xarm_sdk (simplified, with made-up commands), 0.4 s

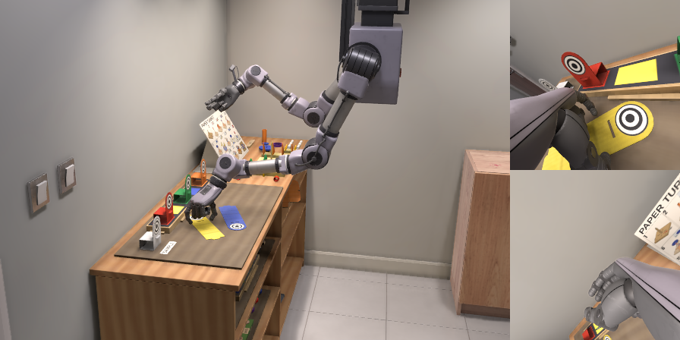R 655 -171 359, 27 96 -9, 69 -26 -68, 18, tips 15 30 124, 22 64 125, 5 63 125, -11 40 66, -27 38 59. L 568 279 21, 0 0 -100, -73 -69 0, 42, tips 15 -7 119, 24 -85 120, 5 -43 74, -11 -40 66, -27 -38 59. Base. Camera -24 2187 853, 19 -93 -31, -98 -21 0
right.set_servo_cartesian([655.3, -171.2, 359.3, -97.8, -47.0, -10.0])
right.set_gripper_position(159)
right.move_thumb(14.8, 30.4, 124.2)
right.move_index(21.9, 63.5, 124.9)
right.move_middle(5.0, 63.0, 124.9)
right.move_ring(-11.3, 40.0, 66.2)
right.move_little(-27.1, 37.8, 59.3)
left.set_servo_cartesian([567.9, 279.0, 21.4, -179.9, 0.0, -46.6])
left.set_gripper_position(373)
left.move_thumb(15.1, -7.2, 119.3)
left.move_index(24.1, -85.2, 120.3)
left.move_middle(5.0, -43.5, 74.3)
left.move_ring(-11.3, -40.1, 65.9)
left.move_little(-27.1, -37.9, 59.4)
base.move(0.0, 0.0, 0.0)

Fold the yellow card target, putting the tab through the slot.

right.set_servo_cartesian([655.4, -170.9, 359.2, -97.8, -47.0, -10.0])
right.set_gripper_position(163)
right.move_thumb(15.0, 30.2, 124.2)
right.move_index(22.1, 63.5, 124.8)
right.move_middle(5.0, 63.2, 125.0)
right.move_ring(-11.3, 40.0, 66.3)
right.move_little(-27.1, 37.8, 59.2)
left.set_servo_cartesian([567.3, 278.7, 13.8, -179.9, 0.0, -46.6])
left.set_gripper_position(345)
left.move_thumb(15.9, -11.0, 114.0)
left.move_index(24.1, -82.2, 115.3)
left.move_middle(5.0, -44.0, 73.9)
left.move_ring(-11.5, -40.6, 65.6)
left.move_little(-27.4, -37.8, 59.5)
base.move(0.0, -0.1, 0.0)
